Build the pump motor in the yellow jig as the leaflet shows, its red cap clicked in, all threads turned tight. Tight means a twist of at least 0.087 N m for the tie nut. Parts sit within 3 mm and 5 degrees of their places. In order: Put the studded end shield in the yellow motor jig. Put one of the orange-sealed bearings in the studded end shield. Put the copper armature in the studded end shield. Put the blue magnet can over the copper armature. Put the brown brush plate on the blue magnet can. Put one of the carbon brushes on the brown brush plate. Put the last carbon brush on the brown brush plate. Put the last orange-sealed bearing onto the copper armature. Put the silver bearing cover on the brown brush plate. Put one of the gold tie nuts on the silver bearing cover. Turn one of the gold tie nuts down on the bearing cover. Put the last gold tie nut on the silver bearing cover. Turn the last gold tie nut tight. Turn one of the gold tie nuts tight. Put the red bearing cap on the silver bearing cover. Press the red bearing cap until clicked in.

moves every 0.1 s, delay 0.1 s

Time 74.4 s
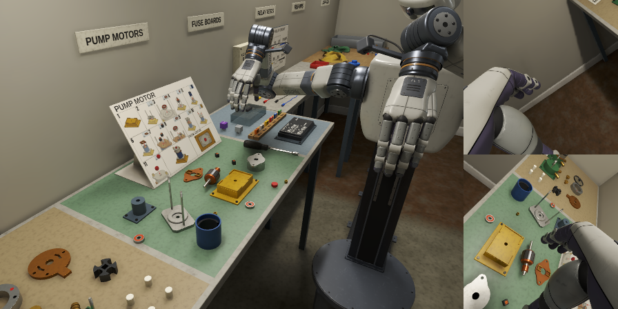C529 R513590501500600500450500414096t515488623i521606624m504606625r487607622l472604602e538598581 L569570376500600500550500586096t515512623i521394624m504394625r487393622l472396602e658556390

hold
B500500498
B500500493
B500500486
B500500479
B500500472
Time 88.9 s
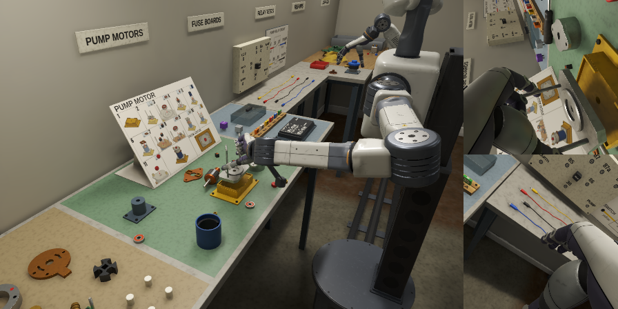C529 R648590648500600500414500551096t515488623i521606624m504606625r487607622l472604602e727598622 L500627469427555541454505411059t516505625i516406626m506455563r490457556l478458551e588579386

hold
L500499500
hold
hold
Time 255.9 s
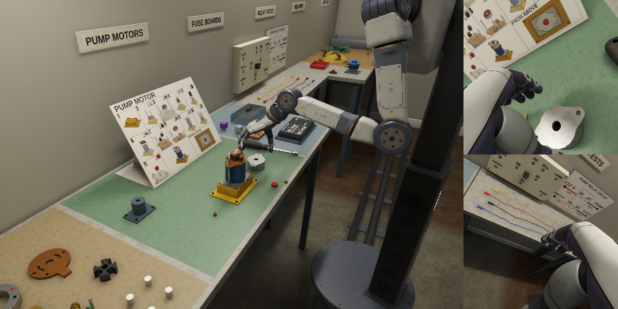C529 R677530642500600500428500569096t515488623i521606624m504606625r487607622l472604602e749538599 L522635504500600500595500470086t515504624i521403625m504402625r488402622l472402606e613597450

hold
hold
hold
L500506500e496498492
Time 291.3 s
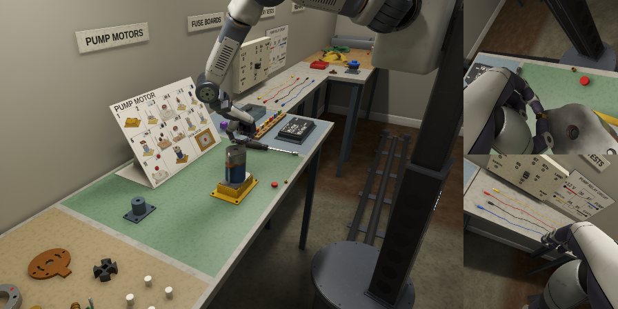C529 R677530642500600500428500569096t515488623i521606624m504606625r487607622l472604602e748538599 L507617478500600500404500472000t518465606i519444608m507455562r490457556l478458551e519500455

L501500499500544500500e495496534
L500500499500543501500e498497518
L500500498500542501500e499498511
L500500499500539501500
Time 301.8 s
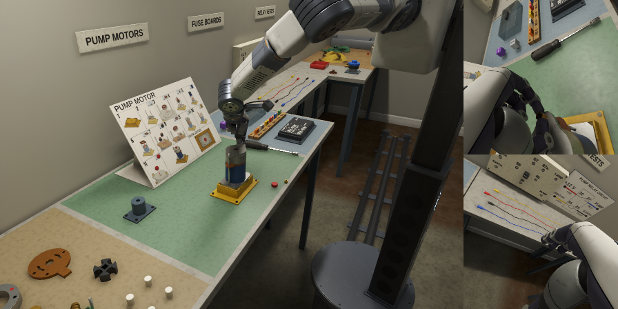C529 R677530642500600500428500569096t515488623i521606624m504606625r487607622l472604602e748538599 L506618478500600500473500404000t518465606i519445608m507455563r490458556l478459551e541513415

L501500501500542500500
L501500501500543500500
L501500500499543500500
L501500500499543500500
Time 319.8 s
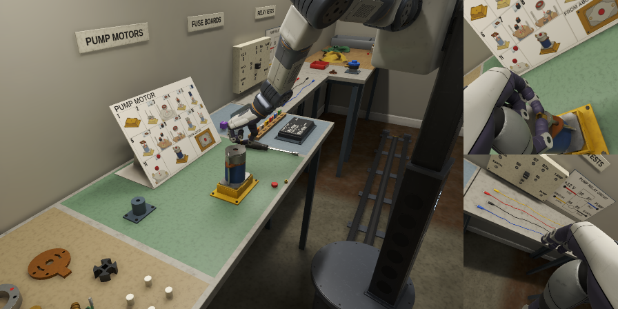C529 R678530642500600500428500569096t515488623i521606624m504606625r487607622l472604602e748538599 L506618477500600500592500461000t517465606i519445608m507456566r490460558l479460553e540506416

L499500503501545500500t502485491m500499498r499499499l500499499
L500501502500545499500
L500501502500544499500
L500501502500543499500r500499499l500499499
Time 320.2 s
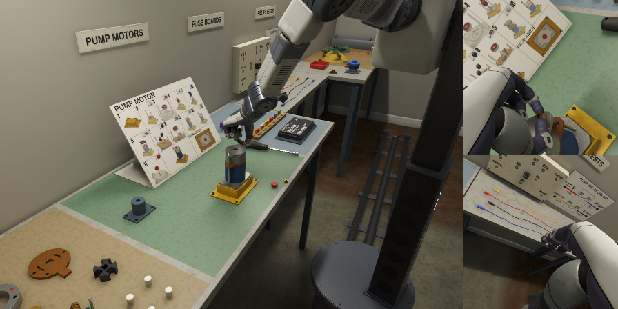C529 R677530642500600500428500569096t515488623i521606624m504606625r487607622l472604602e748538599 L506618477500600500555500416000t518465606i519445608m507455563r490459557l478459552e542504414

L500500502500544500500
L501500502500544500500
L501500502500545500500
L501500502500545499500
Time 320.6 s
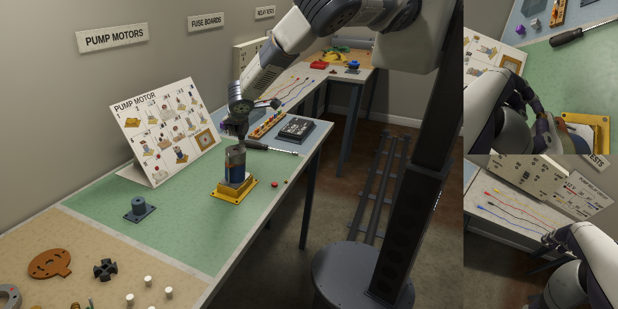C529 R677530642500600500428500569096t515488623i521606624m504606625r487607622l472604602e748538599 L506618478499600500500500400000t518465606i519445608m507455563r490458556l478458551e542511413

L501501501500545499500
L501501501500545500500
L501500501500545500500
L502500501499545500500
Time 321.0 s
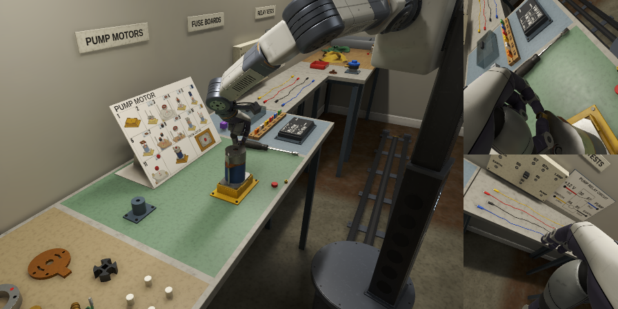C529 R677530642500600500428500569096t515488623i521606624m504606625r487607622l472604602e748538599 L506618478500600500445500417000t518465606i519444608m507455563r490458556l478458551e537520418

L501501500499545500500
L501501500500545500500
L501500500500545500500
L501500499499545500500
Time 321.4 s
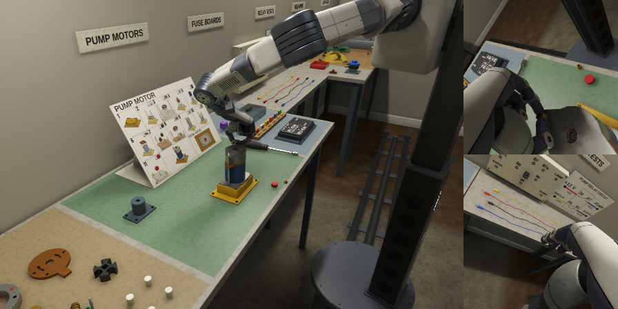C529 R677530642500600500428500569096t515488623i521606624m504606625r487607622l472604602e748538599 L507618479500600500408500462000t518465606i519444608m507455563r490458556l478458551e533530425

L501501499499545500500
L501501499500545500500
L501500499500544500500
L500500499500538500500e494503511
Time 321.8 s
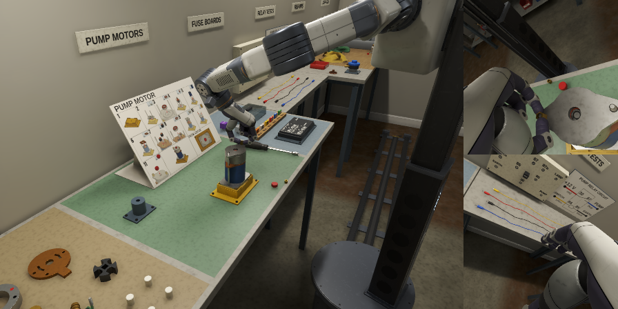C529 R677530642500600500428500569096t515488623i521606624m504606625r487607622l472604602e748538599 L507618478500600500402500520000t518465606i519444608m507455563r490458556l478458551e529536431

L500500499499529500500
L500500499500516500500
L499500500500507500500
L499500500
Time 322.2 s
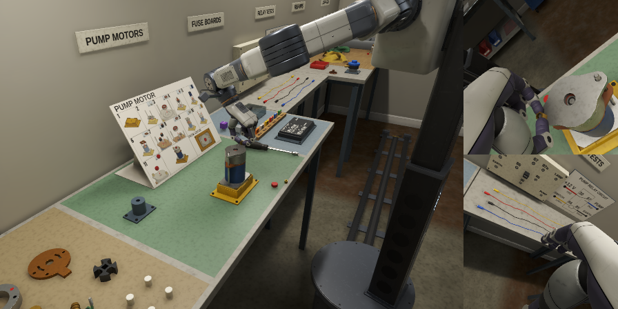C529 R677530642500600500428500569096t515488623i521606624m504606625r487607622l472604602e748538599 L508618478500600500418500557000t518465606i519444608m507455563r490458556l478458551e528537435

hold
hold
Lt501490495i502510494r500499500
Lt500498499i500503499r500499500
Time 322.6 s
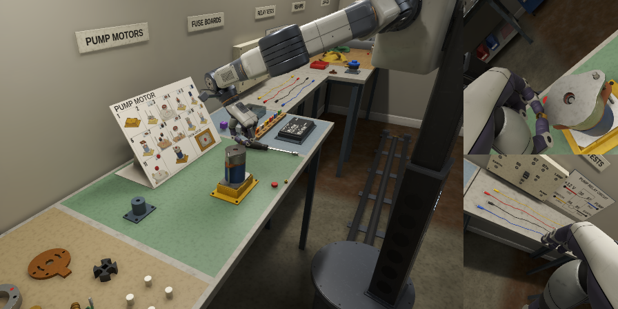C529 R678530642500600500428500569096t515488623i521606624m504606625r487607622l472604602e748538599 L508618478501600500419501558000t518465606i519444608m507455563r490458556l478458551e528537435

Lt500502500i500499500r500501500
Lt500504500i499496500r500501500
Lt500506500i499491499m500500501r500501501l500500501
Lt500507502i499491499m500501505r500500504l500502504
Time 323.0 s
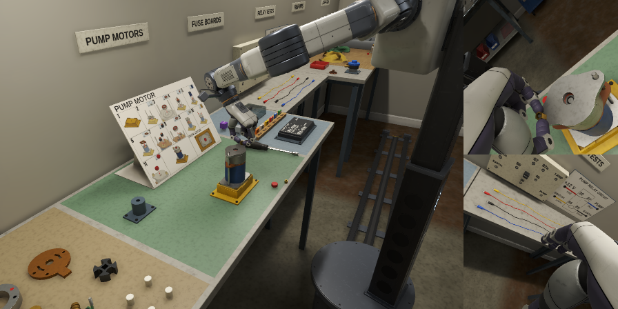C529 R677530642500600500428500569096t515488623i521606624m504606625r487607622l472604602e748538599 L507618478500600500419500558004t518467606i518442609m507455563r490458556l478458551e528537435

Lt500503500i500494499m500501506r500501503l500501503
Li500499500m500500506r500501507l501502505
Lm500500506r500501505l500500503
Lm500500505
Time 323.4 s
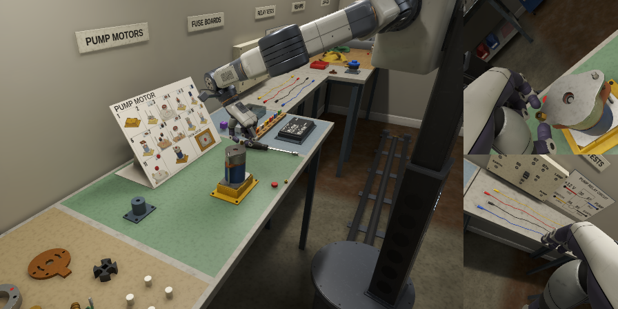C529 R677530642500600500428500569096t515488623i521606624m504606625r487607622l472604602e748538599 L507618478500600500418500558011t518471606i518435608m507456569r490460562l478460555e528537435

L500500500500498500500r500500502l500500502
L500500500500491500500m500500502r500500502l501501503
L500500500500480500500
L500500501500464500500
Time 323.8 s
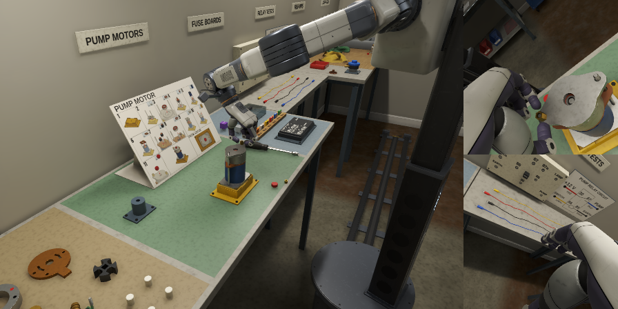C529 R677530642500600500428500569096t515488623i521606624m504606625r487607622l472604602e748538599 L508618478500600500415500552011t518471606i518435608m507456574r490460565l478460559e528536434

L499500500500452500500
L498500500500446500500
L498500500500445500500
L498500500500445500500
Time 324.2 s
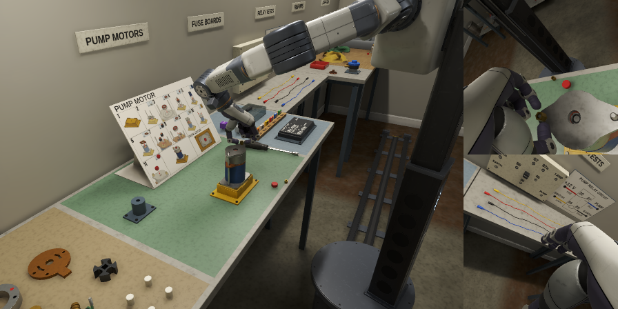C529 R677530642500600500428500569096t515488623i521606624m504606625r487607622l472604602e748538599 L507618478500600500400500494011t518471606i518435608m507456574r490460566l479461559e530534430

L499499500500444500500
L499499500501444501500
L499499499501445501500
L499500499501444501500
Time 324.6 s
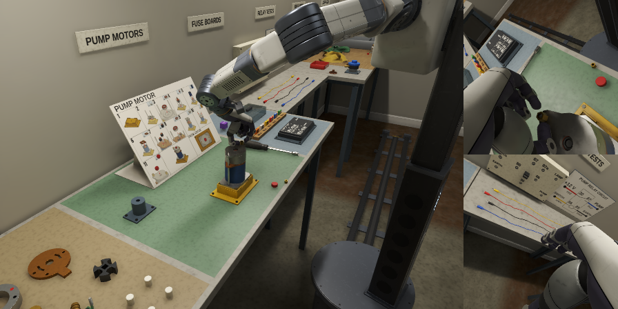C529 R677530642500600500428500569096t515488623i521606624m504606625r487607622l472604602e748538599 L506618479500600500429500429011t518471606i518435608m507456574r490460566l479461559e535526421

L499500499500444500500
L499500499500444500500
L500500498500445500500
L501501498500447501500
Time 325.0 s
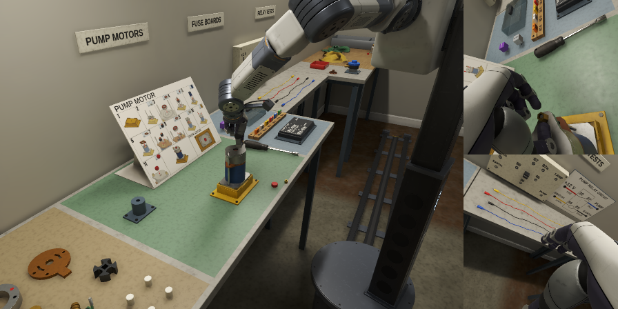C529 R677530642500600500428500569096t515488623i521606624m504606625r487607622l472604602e748538599 L506618478501600499494499400011t518471606i518435608m507456574r490460566l479461559e540513415

L501500498500450501500
L500500499501456501500
L499499499501461501500
L500500500500463500500e493491508
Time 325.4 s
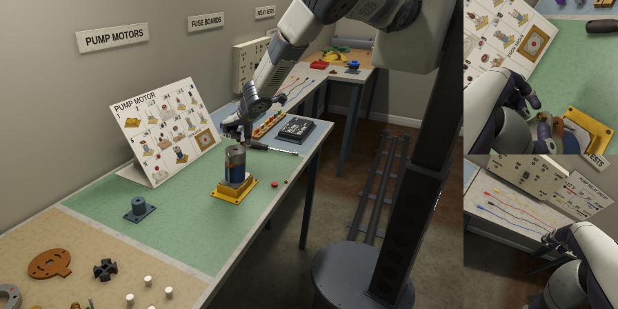C529 R677530642500600500428500569096t515488623i521606624m504606625r487607622l472604602e748538599 L506618477500600500554500416011t518471606i518435608m507456574r490460566l479461560e543505414

L500500499500458500500
L500501499499452500500
L501500499499447501500
L502500498499445500500
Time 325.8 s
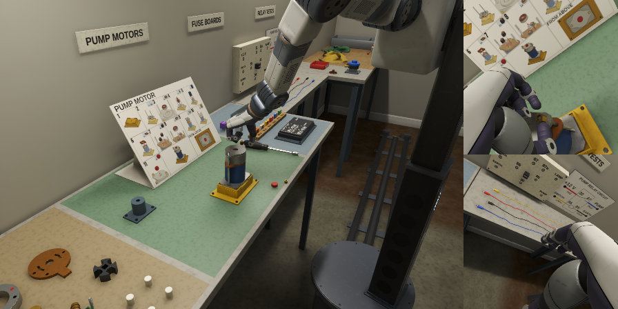C529 R677530642500600500428500569096t515488623i521606624m504606625r487607622l472604602e748538599 L506618477500600501591500459011t518471606i518435608m507456574r490460566l479461560e540504416

L502500499499444500500
L501501499499445500500
L501501500499456500500
L500501501499469500500
